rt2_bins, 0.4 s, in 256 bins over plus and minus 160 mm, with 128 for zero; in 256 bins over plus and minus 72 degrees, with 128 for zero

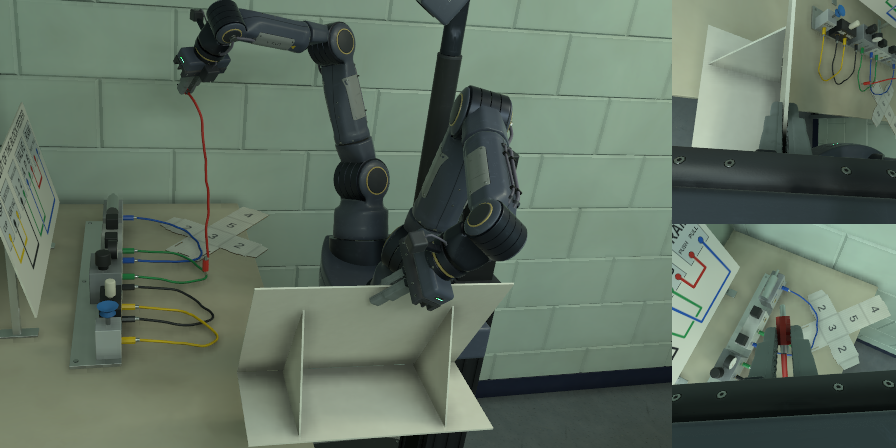R 492 -247 1322, 31 -54 -78, -87 -50 0, 13. L 241 488 1202, 56 -43 -71, -3 -87 50, 3. Base. Camera 612 1435 1788, -26 -87 -42, -96 24 10

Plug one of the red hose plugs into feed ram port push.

0 140 161 72 134 132 141 254 128 129 128 128 128 128 254 128 128 128
